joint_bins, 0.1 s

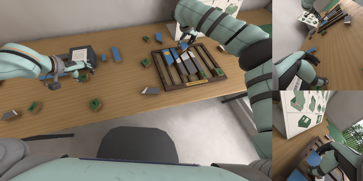R joints 91 44 -66 67 103 -134 162, 661 -247 866, -1 4 -100, 25 -97 -5, 41, tips 13 14 104, 20 67 105, 6 67 105. L joints 61 105 -54 141 86 -46 44, 417 252 877, 0 0 -100, -83 56 0, 47, tips 13 -10 105, 20 -69 105, 5 -69 105. Torso joints 153. Base. Camera 192 4 1240, 41 3 -91, 5 -100 -1

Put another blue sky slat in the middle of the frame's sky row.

126 127 128 128 126 130 128 83 128 128 128 128 128 128 128 128 128 128 128 128 128 128 128 128 149 128 128 128 128 128 128 128 128 128 128 128 128 128
